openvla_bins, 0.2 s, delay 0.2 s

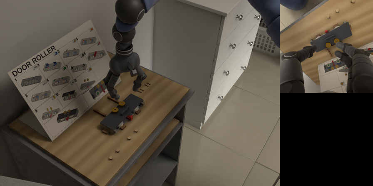R -55 -12 1286, -1 72 69, -92 26 -28, 58, tips 0 -41 176, 15 40 178, -15 39 178. Base. Camera 1023, 0 -72 -69

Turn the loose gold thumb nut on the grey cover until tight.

135 127 121 127 108 108 100 128 128 128 128 128 128 128 128 128 128 128 128
